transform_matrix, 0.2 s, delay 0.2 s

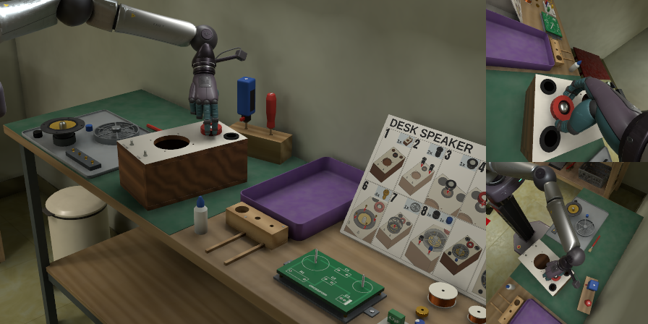R 629 -235 151, 0 0 -100, -64 -77 0, 55, tips 16 11 125, 24 81 125, 6 80 126, -10 43 56, -22 42 51. Base. Camera -424 -1495 821, 62 66 -43, 73 -68 1
matrix: 0.771 -0.636 0.002 0.629 -0.636 -0.771 0.001 -0.235 0.001 -0.002 -1.000 0.151; gripper: 0.055; thumb: 0.016 0.011 0.125; index: 0.024 0.081 0.125; middle: 0.006 0.080 0.126; ring: -0.010 0.043 0.056; little: -0.022 0.042 0.051
base: 0.000 0.000 0.000

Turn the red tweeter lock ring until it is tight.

matrix: 0.773 -0.634 0.002 0.629 -0.634 -0.773 0.004 -0.235 -0.001 -0.004 -1.000 0.151; gripper: 0.069; thumb: 0.015 0.005 0.125; index: 0.024 0.088 0.125; middle: 0.006 0.088 0.126; ring: -0.010 0.042 0.061; little: -0.022 0.040 0.056
